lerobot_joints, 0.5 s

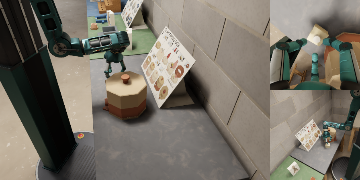R joints -36 -1 94 43 -107 86, 238 210 105, -11 -4 -99, 77 -64 -6, 48, tips 0 -33 152, 28 16 153, -28 16 153. Torso joints 835. Base. Camera 668 -616 725, -27 74 -62, 94 34 -1
{"j1.pos": -35.9, "j2.pos": -0.7, "j3.pos": 94.5, "j4.pos": 42.9, "j5.pos": -106.9, "j6.pos": 85.9, "grip.pos": 32, "thumb_x.pos": 0.0, "thumb_y.pos": -32.5, "thumb_z.pos": 152.3, "index_x.pos": 28.0, "index_y.pos": 16.2, "index_z.pos": 152.7, "middle_x.pos": -27.6, "middle_y.pos": 16.0, "middle_z.pos": 152.8, "t1.pos": 834.7, "forward.pos": 0.0, "left.pos": 0.0, "turn_left.pos": 0.0}

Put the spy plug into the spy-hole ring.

{"j1.pos": -35.4, "j2.pos": -0.5, "j3.pos": 92.3, "j4.pos": 42.8, "j5.pos": -105.4, "j6.pos": 86.4, "grip.pos": 33, "thumb_x.pos": 0.0, "thumb_y.pos": -32.5, "thumb_z.pos": 152.9, "index_x.pos": 28.4, "index_y.pos": 16.2, "index_z.pos": 153.0, "middle_x.pos": -27.8, "middle_y.pos": 16.4, "middle_z.pos": 152.9, "t1.pos": 834.7, "forward.pos": -0.1, "left.pos": 0.0, "turn_left.pos": 0.0}
